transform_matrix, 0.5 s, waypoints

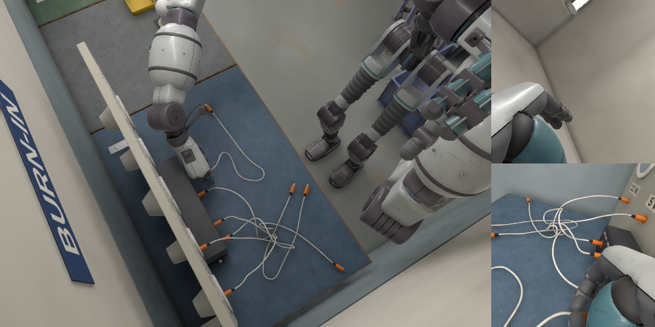R 733 -102 846, -24 9 -97, 36 93 0, 0, tips 24 50 132, 28 68 135, 8 55 79. L 641 271 1645, 96 -6 -27, -27 2 -96, 119, tips 21 14 152, 30 -130 154, 6 -130 154. Base. Camera 912 284 2021, -23 -27 -94, -79 62 2
right matrix: -0.901 0.361 -0.241 0.733 0.349 0.933 0.093 -0.102 0.258 0.000 -0.966 0.846; gripper: 0.000; thumb: 0.024 0.050 0.132; index: 0.028 0.068 0.135; middle: 0.008 0.055 0.079
left matrix: -0.063 -0.266 0.962 0.641 -0.998 0.022 -0.059 0.271 -0.006 -0.964 -0.267 1.645; gripper: 0.119; thumb: 0.021 0.014 0.152; index: 0.030 -0.130 0.154; middle: 0.006 -0.130 0.154
base: 0.000 0.000 0.000

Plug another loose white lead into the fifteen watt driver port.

right matrix: -0.904 0.355 -0.239 0.737 0.342 0.935 0.094 -0.102 0.257 0.003 -0.967 0.839; thumb: 0.028 0.073 0.117; index: 0.033 0.044 0.118
left matrix: -0.064 -0.265 0.962 0.641 -0.998 0.023 -0.060 0.270 -0.006 -0.964 -0.266 1.645; thumb: 0.021 0.013 0.152
